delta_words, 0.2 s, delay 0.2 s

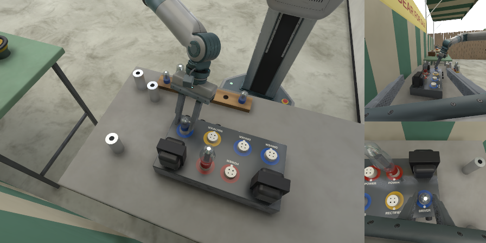R -4 596 362, -20 92 -34, -86 0 51, 43. L 509 448 178, -99 7 13, 12 -11 99, 128. Base. Camera 701, -2 85 53, 100 2 0

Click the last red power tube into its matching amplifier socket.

R right 2 up 65 away 28 cw 6 open 16 L right 0 tipaway 0 B500500500
